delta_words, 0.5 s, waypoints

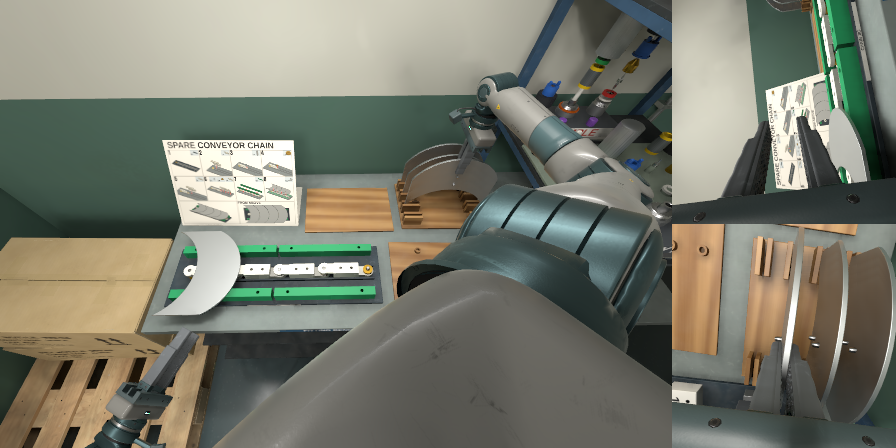R 391 633 668, 0 100 0, 0 0 100, 6. L -343 689 172, 41 -2 91, 1 100 2, 30. Base. Head -43 54. Camera 852, 0 81 58, 100 0 0

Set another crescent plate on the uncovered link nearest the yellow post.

R up 36 tipaway 0 close 6 L right 0 B500500500
